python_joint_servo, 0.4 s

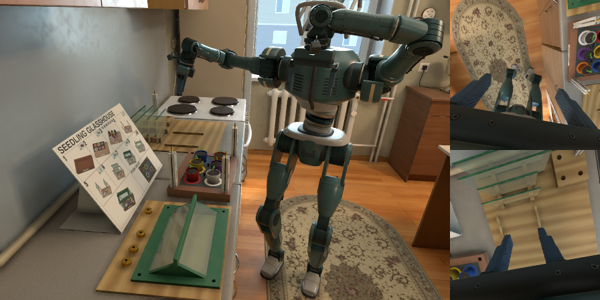R joints 96 117 -78 114 -98 100 61, 232 -593 248, 10 -23 -97, -92 -39 -1, 44. L joints 126 21 -96 90 -57 97 -111, 413 53 378, 0 0 -100, 0 -100 0, 110. Torso joints 441. Base. Camera 1346 277 596, -79 -44 -42, -50 87 2
right.servo_j([1.676, 2.047, -1.354, 1.998, -1.716, 1.752, 1.073])
right.gripper.move(0.044)
left.servo_j([2.197, 0.374, -1.681, 1.572, -0.988, 1.694, -1.938])
left.gripper.move(0.110)
torso.move(0.441)
base.move(0.000, 0.000, 0.000)

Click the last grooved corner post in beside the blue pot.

right.servo_j([1.683, 2.071, -1.349, 1.621, -1.776, 1.683, 0.659])
left.servo_j([2.194, 0.375, -1.683, 1.578, -0.992, 1.688, -1.935])
torso.move(0.444)
